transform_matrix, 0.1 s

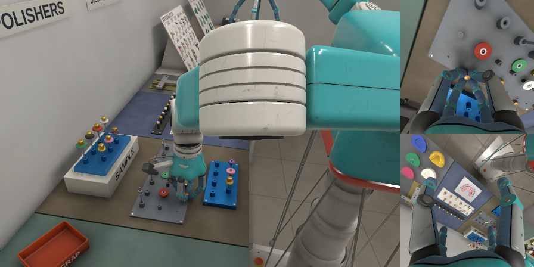R 355 -223 1182, 0 0 -100, 0 100 0, 126, tips 0 -73 123, 72 0 123, 0 72 123, -72 0 123. L 425 237 869, 1 0 -100, 100 -7 1, 8, tips 0 11 124, 11 0 123, 0 -10 124, -11 0 123. Camera 293 676 1341, 20 -81 -55, -96 -26 4
right matrix: -1.000 0.000 -0.003 0.355 0.000 1.000 0.000 -0.223 0.003 0.000 -1.000 1.182; gripper: 0.126; thumb: 0.000 -0.073 0.123; index: 0.072 0.000 0.123; middle: 0.000 0.072 0.123; ring: -0.072 0.000 0.123
left matrix: 0.074 0.997 0.007 0.425 0.997 -0.074 -0.002 0.237 -0.001 0.007 -1.000 0.869; gripper: 0.008; thumb: 0.000 0.011 0.124; index: 0.011 0.000 0.123; middle: 0.000 -0.010 0.124; ring: -0.011 0.000 0.123

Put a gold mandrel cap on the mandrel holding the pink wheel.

right matrix: -1.000 0.002 -0.003 0.354 0.002 1.000 0.000 -0.223 0.003 0.000 -1.000 1.182
left matrix: 0.078 0.997 0.006 0.425 0.997 -0.078 -0.002 0.237 -0.002 0.007 -1.000 0.877; gripper: 0.000; thumb: 0.000 0.008 0.122; index: 0.005 0.000 0.120; middle: 0.000 -0.004 0.120; ring: -0.005 0.000 0.120
